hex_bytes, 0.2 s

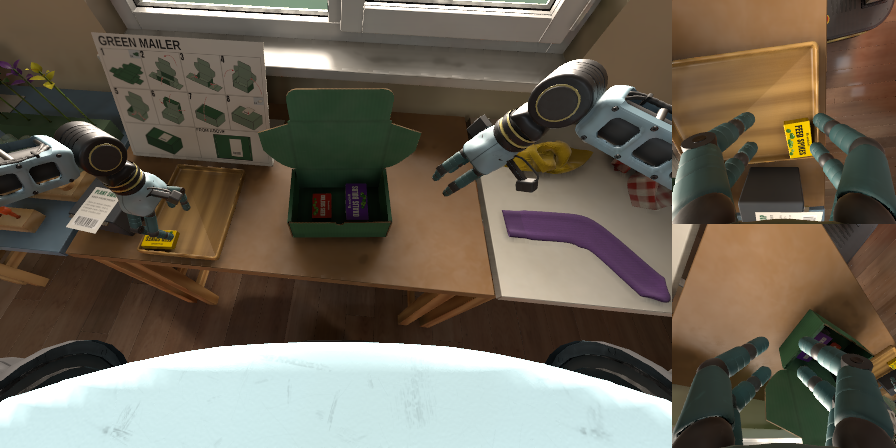R 229 440 334, -29 95 12, -80 -18 -57, 30, tips 19 -23 131, 19 23 131, -19 23 131, -19 -22 131. L -375 540 299, 1 100 0, -23 0 -97, 60, tips 18 38 131, 19 -38 132, -19 -38 132, -19 38 131. Base. Head 0 62. Camera 1411, 0 88 47, 100 0 0

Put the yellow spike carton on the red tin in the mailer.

800800800800800800BB880080080080080080080080080080080080067F8878807FD7F86BC75F800800800800800800800800800800800800800800800800800
